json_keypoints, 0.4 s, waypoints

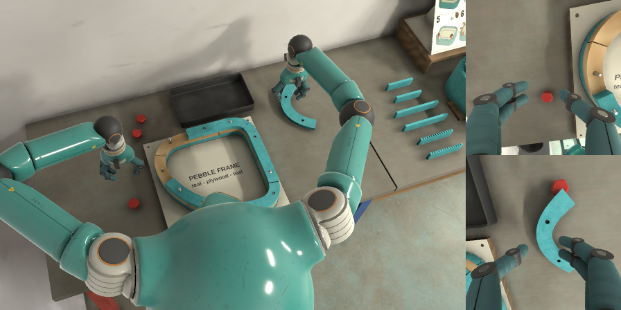R 588 -374 83, 0 0 -100, 4 -100 0, 47, tips 0 -33 146, 12 32 147, -12 32 147. L 404 205 110, 1 -1 -100, -13 -99 1, 48, tips 0 33 146, 12 -32 147, -12 -32 146. Base. Camera -299 106 1325, 49 -16 -86, -25 -97 4
{"right": {"points": [588.7, -373.8, 203.1, 587.2, -339.9, 83.1, 589.6, -407.3, 83.0], "thumb": [0.0, -32.8, 145.6], "index": [11.5, 31.8, 146.9], "middle": [-11.5, 31.5, 146.6]}, "left": {"points": [403.6, 206.1, 229.5, 400.0, 171.4, 109.8, 408.9, 238.7, 109.3], "thumb": [0.0, 33.2, 145.8], "index": [11.5, -31.7, 146.9], "middle": [-11.5, -31.7, 146.4]}, "base": [0.0, 0.0, 0.000]}

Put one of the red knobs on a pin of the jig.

{"right": {"points": [588.0, -373.7, 203.8, 586.5, -339.8, 83.9, 588.9, -407.0, 83.8], "thumb": [0.0, -32.9, 145.5], "index": [11.5, 32.0, 146.9], "middle": [-11.5, 31.5, 146.5]}, "left": {"points": [360.6, 312.7, 226.1, 372.1, 279.7, 106.3, 349.9, 344.1, 105.8], "thumb": [0.0, 33.3, 145.8], "index": [11.5, -31.8, 146.8], "middle": [-11.5, -31.8, 146.4]}, "base": [-0.1, -0.2, 0.000]}
